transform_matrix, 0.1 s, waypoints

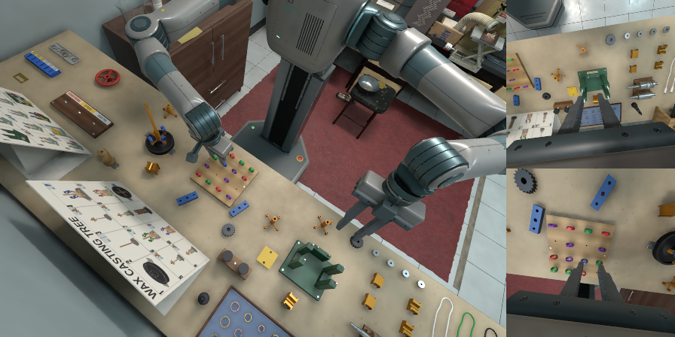R 569 9 941, -22 -1 -98, 0 -100 1, 35. L 604 455 1119, 26 0 -97, 0 100 0, 35. Base. Camera 906 287 1696, -44 -18 -88, -58 81 12
right matrix: 0.976 0.001 -0.219 0.569 -0.001 -1.000 -0.007 0.009 -0.219 0.007 -0.976 0.941; gripper: 0.035
left matrix: -0.965 -0.001 0.261 0.604 -0.001 1.000 0.000 0.455 -0.261 0.000 -0.965 1.119; gripper: 0.035
base: 0.000 0.000 0.000

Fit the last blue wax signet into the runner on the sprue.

right matrix: 0.976 0.001 -0.219 0.554 -0.003 -1.000 -0.016 0.028 -0.219 0.016 -0.976 0.886
left matrix: -0.965 -0.001 0.261 0.604 -0.001 1.000 0.001 0.454 -0.261 0.000 -0.965 1.120
base: 0.001 0.000 0.000
